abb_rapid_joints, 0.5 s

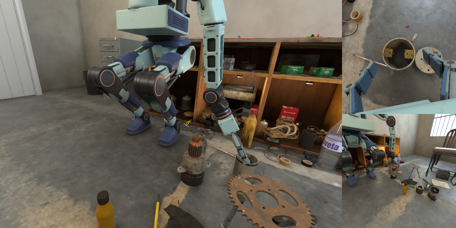R joints -69 104 13 77 157 26 -22, 37 526 116, -17 51 -84, 95 31 -1, 111. Torso joints 36. Camera 692 529 477, -83 -45 -34, -49 87 5
MoveAbsJ [-69.4,103.5,13.0,76.5,157.2,25.9,-21.8], vmax, fine, tool0;
g_MoveTo 111.2;
Set_torso [36.0];

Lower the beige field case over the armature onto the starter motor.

MoveAbsJ [-70.8,110.6,15.2,64.0,154.6,20.7,-19.8], vmax, fine, tool0;
g_MoveTo 108.2;
